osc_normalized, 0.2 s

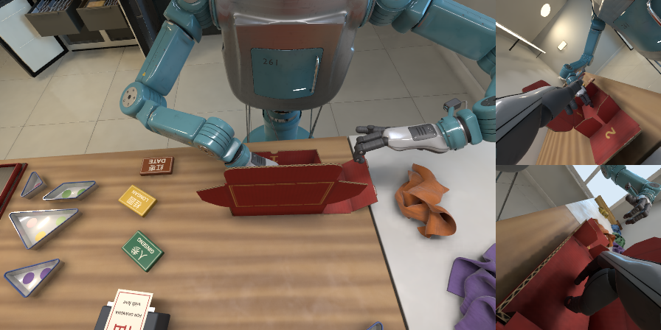R 497 -42 19, 16 0 -99, -4 100 -1, 16, tips 15 25 124, 15 68 126, 6 44 74. L 470 203 131, 7 -36 -93, -8 93 -36, 0, tips 64 -96 80, 23 -81 105, 5 -85 111. Base. Camera 808 -10 633, -52 -11 -84, -10 99 -7

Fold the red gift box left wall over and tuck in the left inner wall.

[0.001, -0.003, -0.084, -0.013, -0.001, 0.000, 0.66, 0.000, 0.000, 0.000, 0.000, 0.000, 0.000, 0.000, 0.000, 0.000, 0.000, 0.000, 0.000, 0.000, 0.000, 0.000, 1.00, 0.000, 0.000, 0.000, 0.000, 0.000, 0.000, 0.000, 0.000, 0.000, 0.000, 0.000, 0.000]
